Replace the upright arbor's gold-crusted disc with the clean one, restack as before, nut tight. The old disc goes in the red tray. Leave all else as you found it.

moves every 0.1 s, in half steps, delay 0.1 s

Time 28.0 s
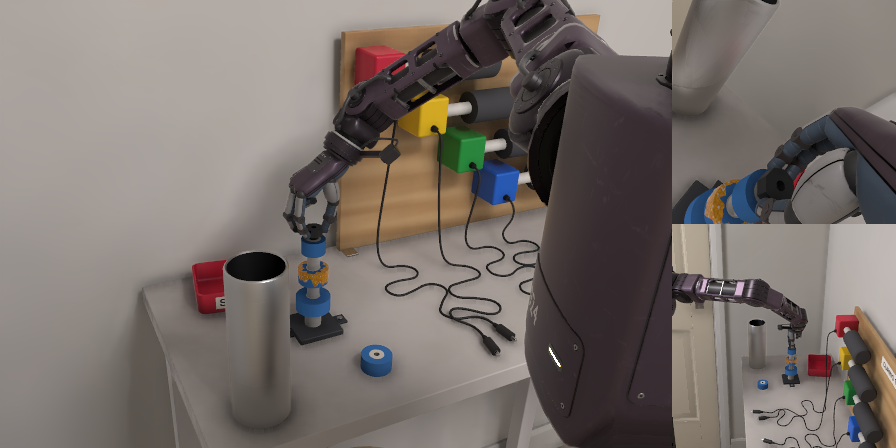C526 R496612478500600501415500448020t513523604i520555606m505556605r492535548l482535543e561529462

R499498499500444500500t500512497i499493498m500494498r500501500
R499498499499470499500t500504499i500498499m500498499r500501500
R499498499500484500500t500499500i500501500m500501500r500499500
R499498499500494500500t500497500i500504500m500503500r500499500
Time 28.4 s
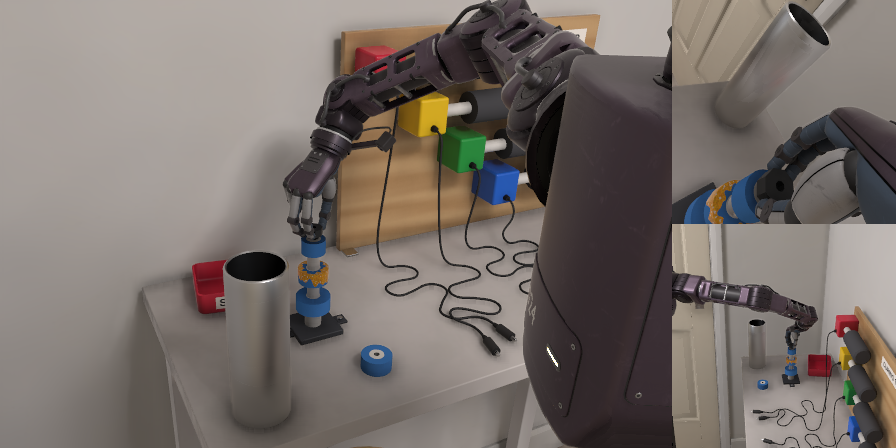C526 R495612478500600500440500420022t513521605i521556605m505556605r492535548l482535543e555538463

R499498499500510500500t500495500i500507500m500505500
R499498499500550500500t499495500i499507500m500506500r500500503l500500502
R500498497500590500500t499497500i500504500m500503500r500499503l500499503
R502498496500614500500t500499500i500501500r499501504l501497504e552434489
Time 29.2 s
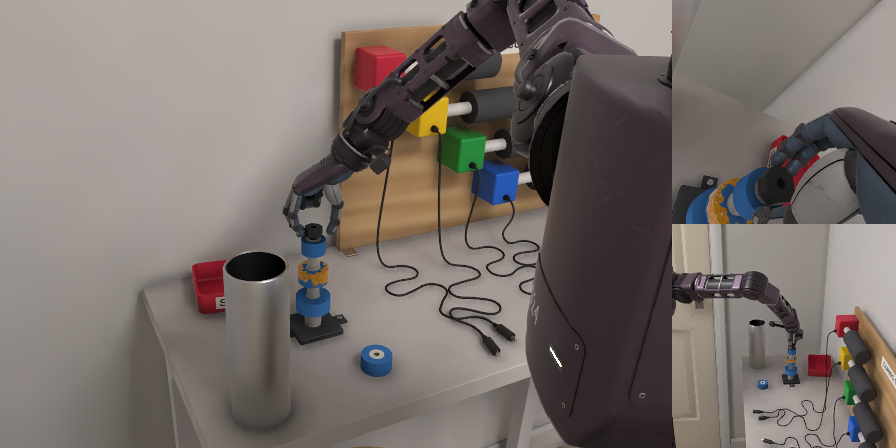C526 R496612478500600500401500511033t513517605i520562606m505562605r492534554l482533549e560519460

R493498498500596503500r500500501l500500501e417440482
R496500498500610500500
R501500499501618499500
R503500500501620499500
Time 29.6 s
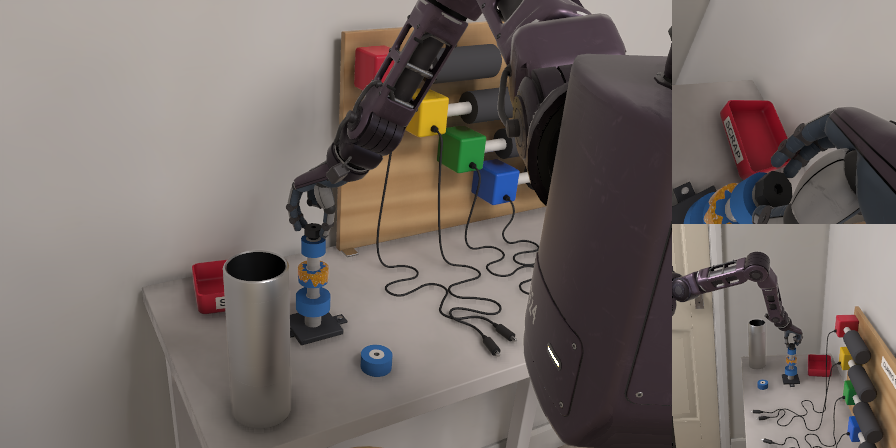C526 R495611478499600500434499575032t513517605i520562606m505562605r492534555l482533550e542509456

R503502500501620499500
R503502500500620500500e427514484
R503500497500620500500
R502498496500620500500e444526488
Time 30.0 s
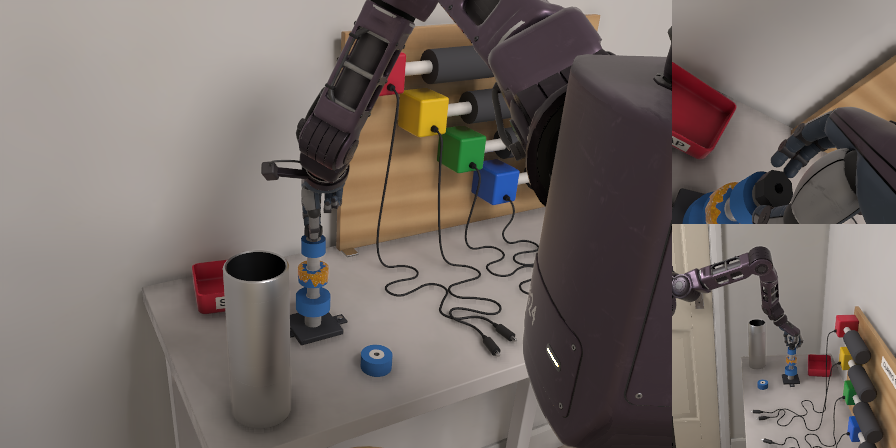C526 R495612478499600501512499599032t513517605i520562606m505562605r492534555l482533550e528511453

R502498496499618499500
R502500496497610500500e454532490
R502500496499586501500
R499498496500556500500
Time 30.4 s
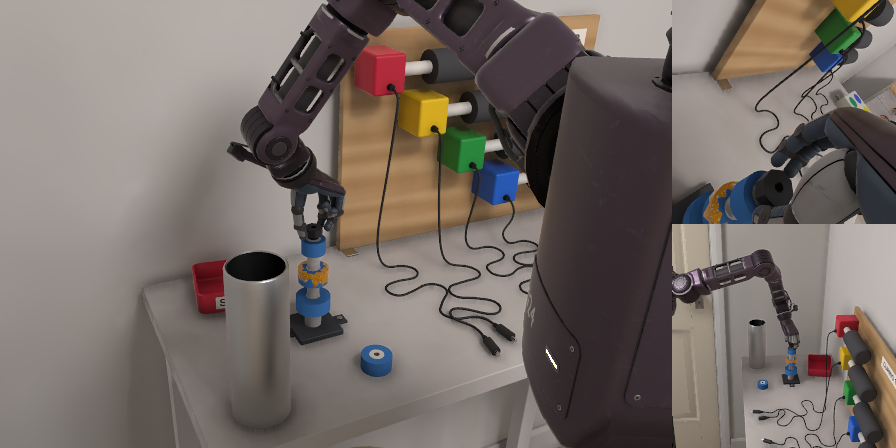C526 R495612478500600501576500565032t513517605i520562606m505562605r492534555l482533550e519516451

R502498496500526500500
hold
hold
R501498499500500500500
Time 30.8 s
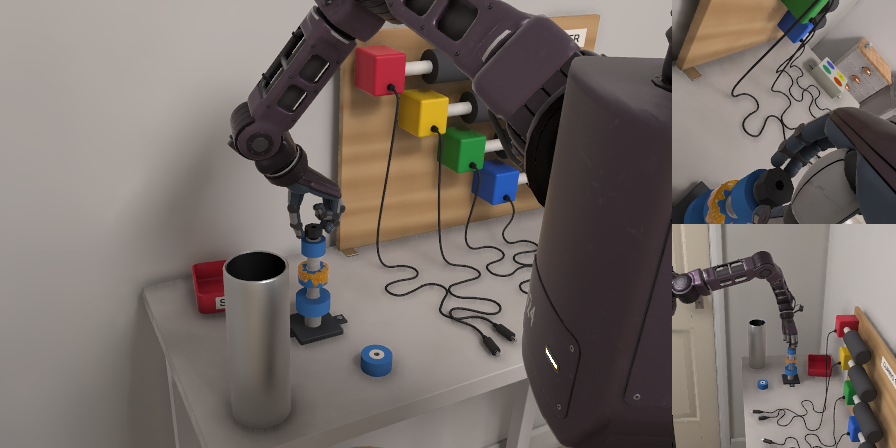C526 R495612478500600501583500555032t513517605i520562606m505562605r492534555l482533550e518518451

hold
Rt500505500i500494500m500495500
R500500497500504500500e495500497
R502500496500508500500t500505500i500494500m500495500e490500495
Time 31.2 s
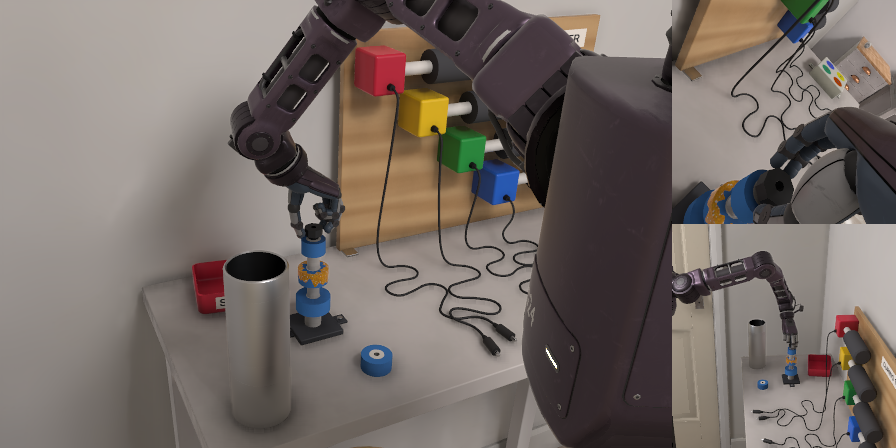C526 R495612478500600500583500555027t513519605i520559606m505559605r492534555l482533550e518518451

R500498497t500504500i500498500m500495500e493498495
R500498497500492500500t500503499i500497499m500499499e499496499
R501498499500450500500t501510497i499493498m500496498r500500498l501500499e509480498
R501498499500410500500t501515495i499491497m500493497l501500498
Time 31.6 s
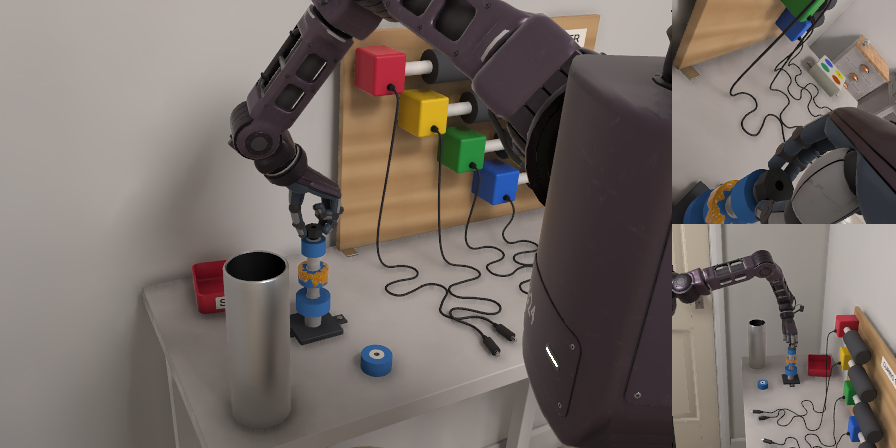C526 R495612478500600500582500557023t513521605i520557606m505557605r492534555l482533550e517517450

R501498499500386500500t501512497i499493498m500495498r500500497
R501498499500382500500t501514496i499493498m500495498l501500498
R501498499500382500500t501516496m500494498r500500498l500500498e549472510
R501498499500380500500t501518495i498492498m500493498r500500498l500500498
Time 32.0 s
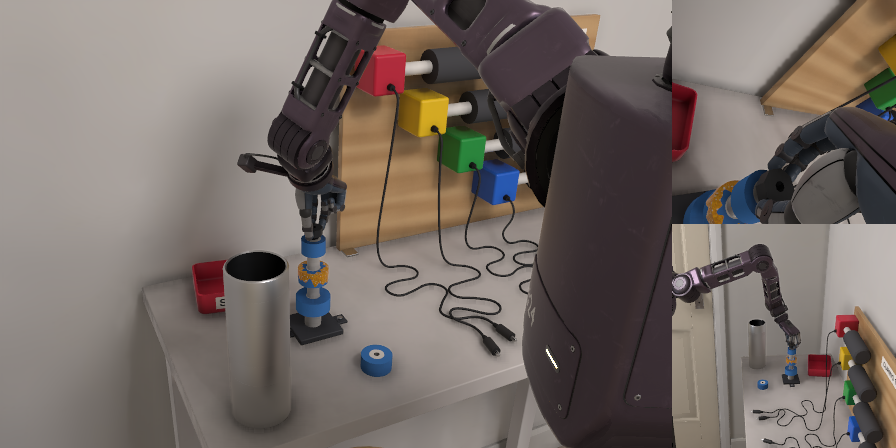C526 R495612478500600500519500598021t513522604i520555605m505556605r492534552l483533547e522510450

R500496497501380501500r500500498l500500498e578492524
R499498499501382501500t501517495r500500498
R499498499501380501500r500500498l500501498
R499496499501384501500
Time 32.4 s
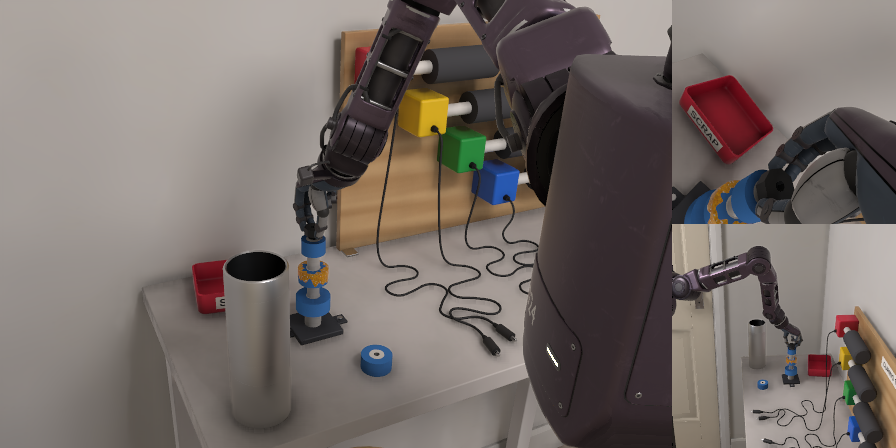C526 R495612478500600500431500573021t513522604i520556605m505556605r492534550l482533545e542509456

R500498500501392499500
R501498499501402499500r500501499l500501499
R501500499501404499500
R499500499500394500500e549582516
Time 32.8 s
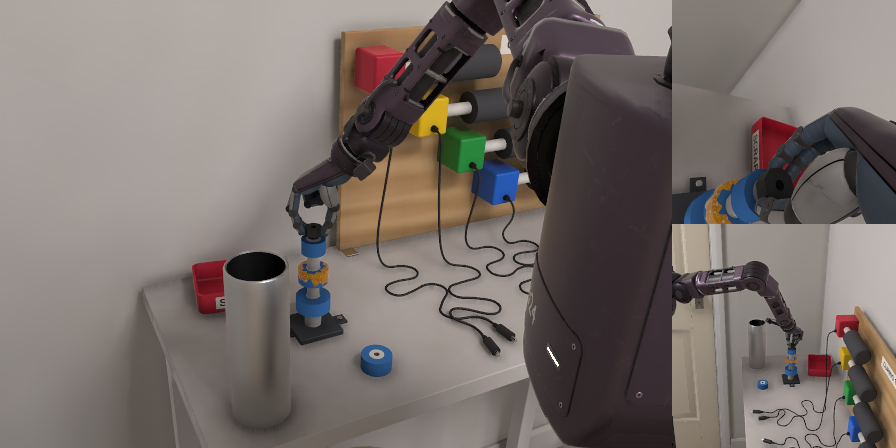C526 R495612478500600500400500509021t514523604i520556605m505556605r492534548l482535543e561520460

R499498499500384500500t499516495i499490497r500501499
R497498497500380500500
R497498497500398500500
R497498497500426500500
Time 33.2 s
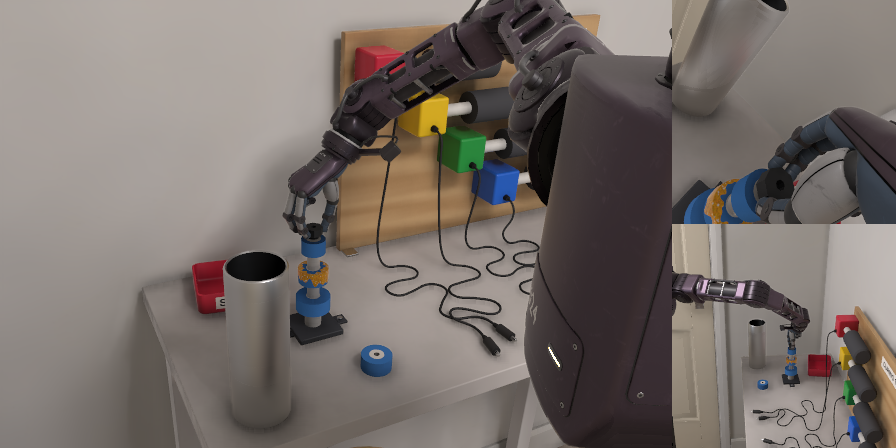C526 R495612478500600501423500436020t513523604i520556605m505557605r492535548l482535543e558534462

R499496499500454500500t500508498i499495499m500496499
R499498499500476500500t500501500i500501500m500500501
R499498499500488500500t500498500i500502500m500502500
Rt500496500i500504500m500504500
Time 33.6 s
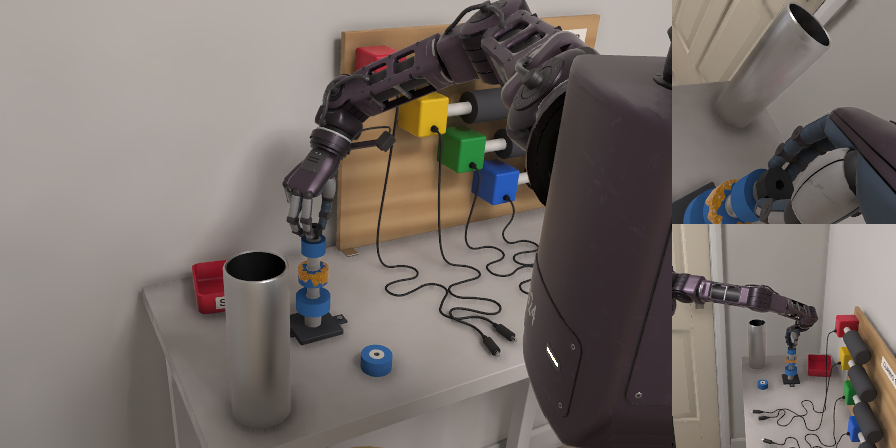C526 R495612478500600500439500421023t514522605i521557606m505557606r492535548l482535543e555538463

R499498496500524500500t500496500i500504500m500505500
R499498496500568500500m500503500
R502498496500602500500t499498500r500498502l500499501
R503498497500616500500r500499505l500498505
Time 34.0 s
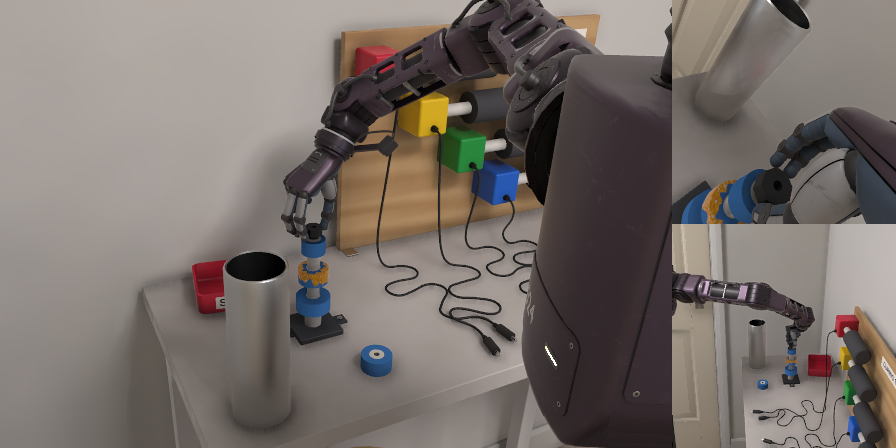C526 R495612478500600501420500440031t514518605i521561606m505562606r492535548l482535543e558534462

R503498497500614500500i499500500m501500500
R500498497500600500500r500500503l500499503
R496498498501592501500r500500502l500500501
R493498498500596503500l501500501
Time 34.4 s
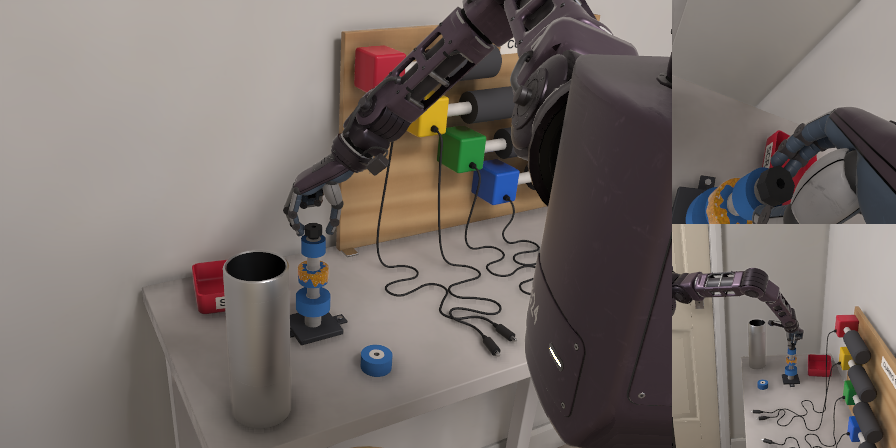C526 R496611478501600500401501511032t513517604i520561606m505562605r492534553l482533548e561520460

R494498500500608503500r500500502
R500500500500614500500l500500501
R503502500501618499500r500500502l500500501
R503502500501618499500l500500501
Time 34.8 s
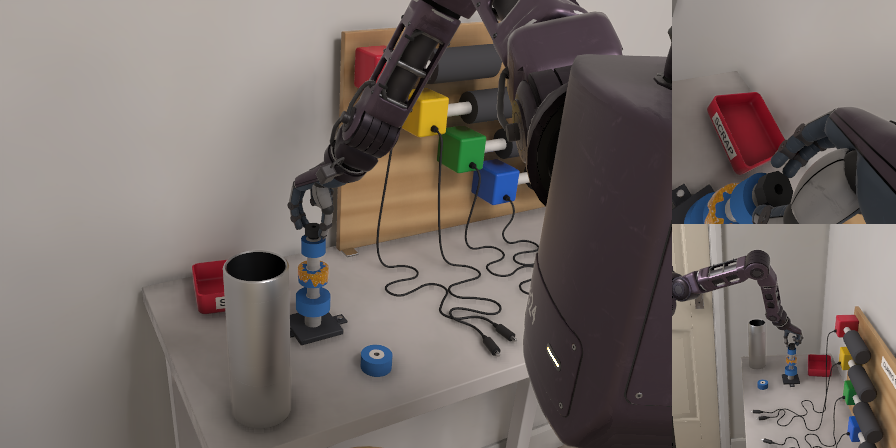C526 R495611478499600500435500576032t513517604i520561606m506562605r492534555l482533549e545509456

R503500500501620499500e430512487
R503500497500618500500e433520488
R502500496500618500500
R502498496499620499500e448532493
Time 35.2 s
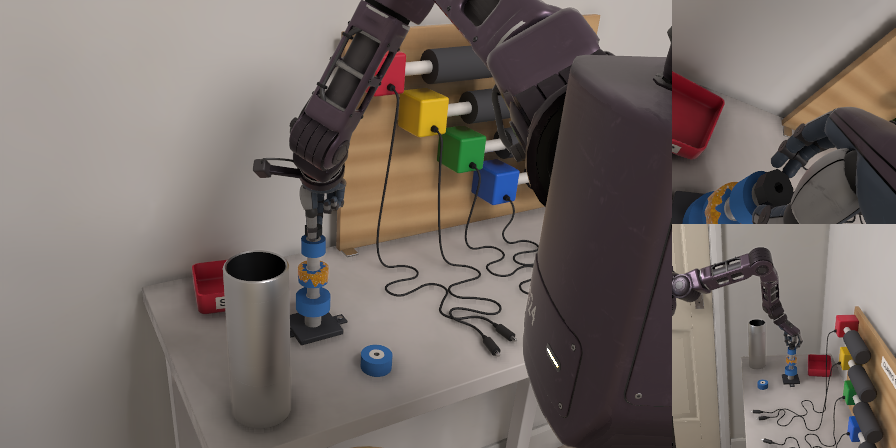C526 R495612478499600501514499599032t513517604i520561606m506562605r492534556l482533550e530511453

R502498496499618499500e447530488
R499498496499598501500
R499500496499568501500t500502500i500497500m500497500e471520491
R503500497500540500500t500505500i500494500m500494500
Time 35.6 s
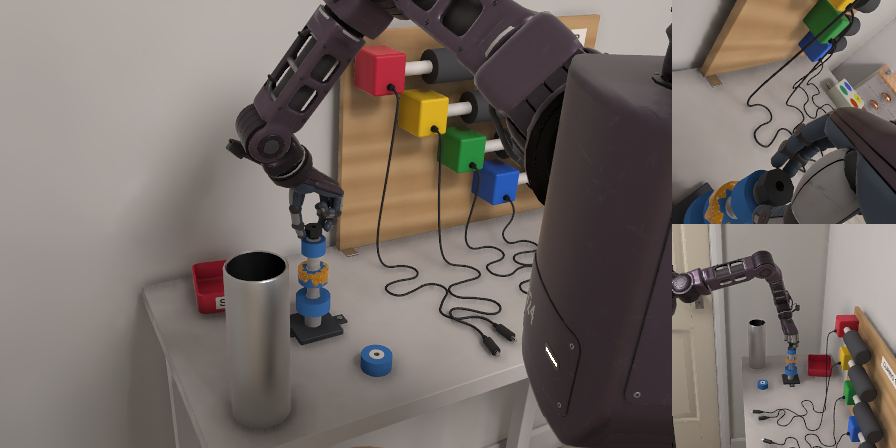C526 R495612478500600500577500564032t513517604i520561606m506562605r492534556l482533550e520516452

R503498497500520500500e479500489
Rt500504500i500494500m500494500
Rt500499500m500497500
R501498499500468500500t500506499i500496499m500496499r500500499
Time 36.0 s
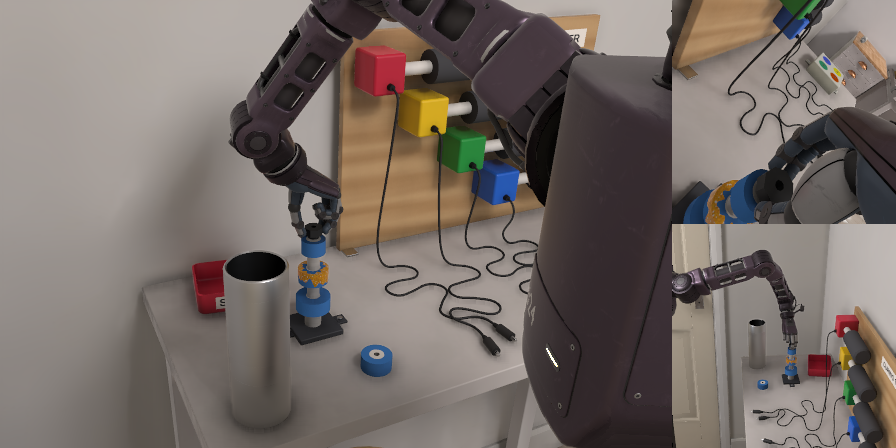C526 R495612478500600500585500553024t513520605i520556606m506556606r492534556l482533550e517517450

R501498499500424500500t501513497i499494498m499494497r500500498l500500498
R500498497500392500500t502520494i499492497m499492496r500500497
R500498497500382500500l501500498
R500498500500382500500t502520494i499491497m500492497r499500498l501501498e542468505
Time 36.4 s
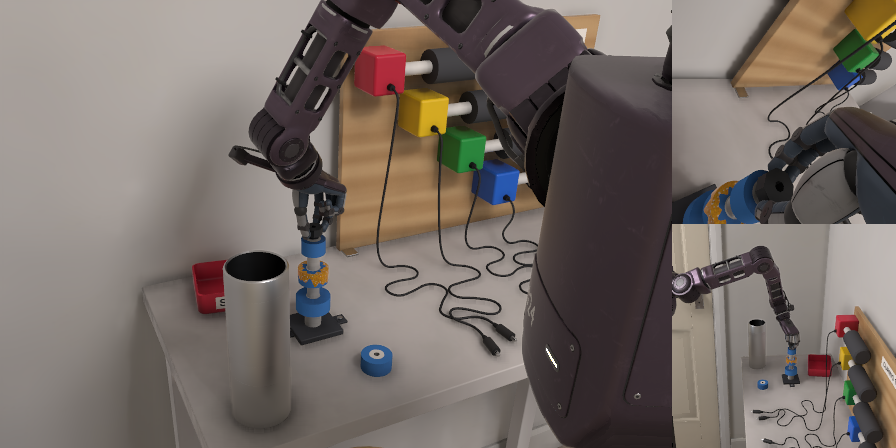C526 R495612478500600500546500589021t513521604i520555605m505555605r492534553l482533548e520512450

R500498500500380500500i499490497r499500498
R499496499501380501500r500500498l500500498e572486521
R499498499501382501500t501519494r500500498l500500498
R499498499501380501500
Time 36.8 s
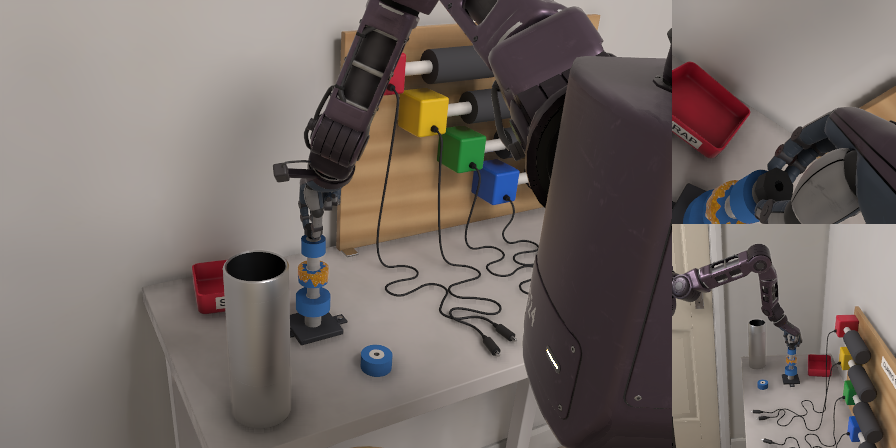C526 R495612478500600500455500589020t513521604i520555605m505554605r492534551l482533545e536508454

R497496497501382501500r500500498l500500498
R499496496503390500500
R500498497501398499500
R500498497501404499500r500501499l500501499
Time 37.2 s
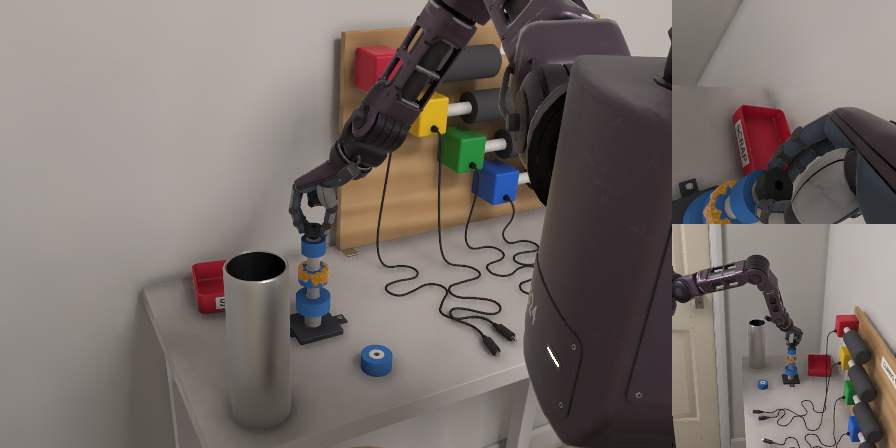C526 R495612478500600500408500540020t513522604i520555605m505555605r492534549l482533544e551512458

R500498497501396499500e561582518
R499500496500386500500
R497498497499382501500
R497498497500388500500r500501499l500501500
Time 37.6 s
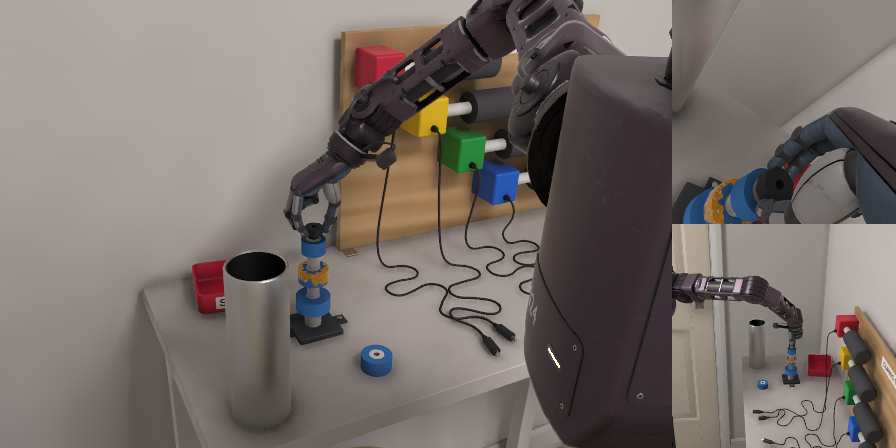C526 R495612478500600501410500457020t513522604i521555605m505555605r492535548l482534543e562530462

R499498496500414500500
R499496496499444499500t501513497i498493498m500494498
R500496497499470499500t500504499i500498499m500498499l500499500
R500498497500484500500t500499500i500501500m500501500r500499501
